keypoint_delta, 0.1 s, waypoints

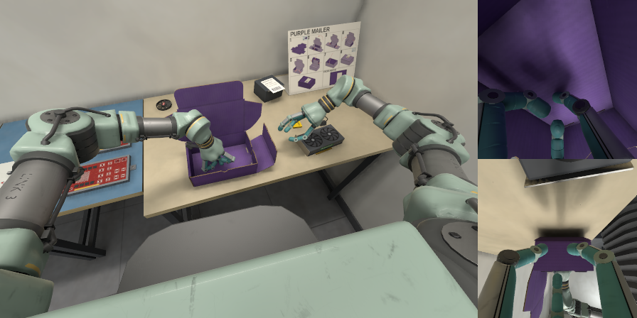R 195 527 491, -69 70 -16, -14 -35 -93, 51, tips 0 -26 147, 23 13 147, -42 24 147. L -72 610 401, 25 97 8, -23 -2 97, 10, tips 0 -1 146, 16 -10 109, -17 -9 108. Base. Head -13 55. Camera 628, 0 82 57, 100 0 0

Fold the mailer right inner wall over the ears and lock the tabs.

R490532499502501503501498495t500501500i500500500m500500500 L500507499496501506500501492t500512505i500500501m500499500 B500500500 E501500
